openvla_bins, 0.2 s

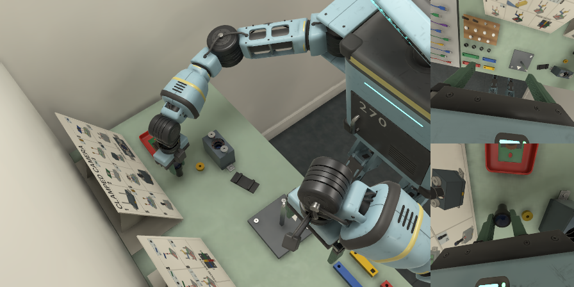R -125 74 1344, 9 55 83, 61 -69 39, 33. L 194 183 826, 9 55 83, -58 -64 50, 110. Base. Camera 1208, -9 -55 -83

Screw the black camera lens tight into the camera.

132 110 108 123 100 87 48 128 128 128 128 128 128 255 128 128 128
